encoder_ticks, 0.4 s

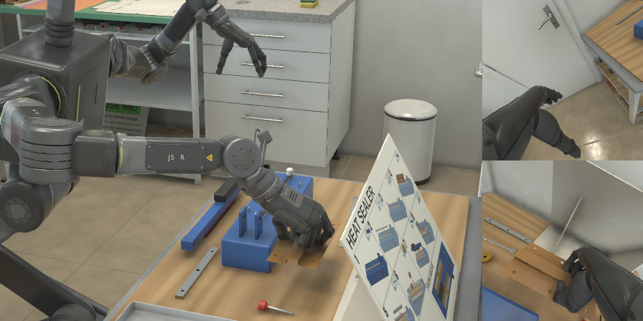R joints 113 58 -110 86 82 -45 46, 638 -330 94, 4 24 -97, 99 -14 1, 10, tips 18 29 106, 18 64 108, 6 45 63, -10 43 56, -22 42 50. L joints 16 68 35 125 76 -102 21, 386 427 195, 0 0 -100, -100 0 0, 96, tips 15 12 123, 21 -106 124, 4 -106 125, -13 -107 122, -28 -104 102. Torso joints 174. Base. Camera 736 -1506 753, -16 91 -39, 98 17 -1
3334,2711,802,3032,2979,1541,2576,10,18,29,106,18,64,108,6,45,63,-10,43,56,-22,42,50,2228,2824,2446,3467,2908,890,2290,96,15,12,123,21,-106,124,4,-106,125,-13,-107,122,-28,-104,102,174,0,0,2048

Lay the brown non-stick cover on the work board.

3248,2701,790,3017,2912,1625,2620,0,18,34,104,18,57,104,6,44,63,-10,43,56,-22,42,51,2226,2823,2445,3467,2907,891,2290,96,15,12,123,21,-106,124,4,-106,125,-13,-107,122,-28,-104,102,174,0,0,2048
